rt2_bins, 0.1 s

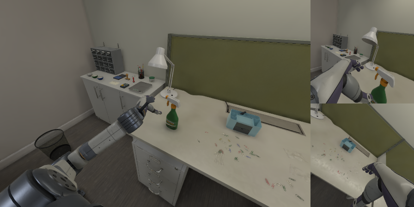R 451 -347 1086, 0 0 -100, 100 0 0, 96, tips 15 -12 123, 21 106 124, 4 106 125, -13 107 122, -28 104 102. L 557 307 972, 77 -29 -57, -52 -81 -28, 78, tips 15 -1 125, 24 -93 125, 6 -94 125, -10 -40 67, -21 -39 60. Base. Head 31 35. Camera 125 46 1338, 70 43 -57, 52 -85 0

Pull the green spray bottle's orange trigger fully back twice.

0 127 128 128 128 128 128 0 128 128 128 128 128 128 128 128 128 128 128 128 128 128 128 133 125 123 118 120 138 49 128 128 128 128 128 128 128 128 128 128 128 128 128 128 128 128 128 128 128 128
